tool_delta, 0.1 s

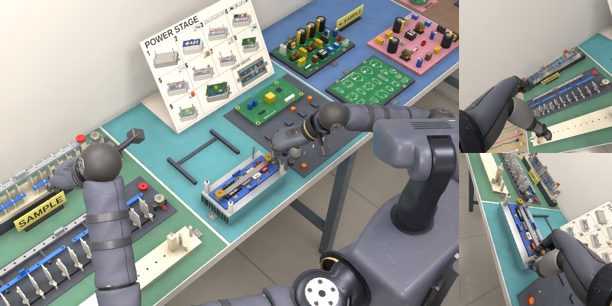R 156 1254 1058, -5 100 1, -99 -5 11, 1, tips 15 35 124, 16 57 126, 6 46 62, -10 43 56, -22 41 51. L -287 980 741, 0 100 0, 77 0 -64, 96, tips 15 12 123, 21 -106 124, 4 -106 125, -13 -107 122, -28 -104 102. Base. Camera 1333, 1 75 66, 100 -1 0

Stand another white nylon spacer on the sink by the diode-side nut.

R500500500500500500501t500498500i500502500m500500500r500500500l501500500 B500500500
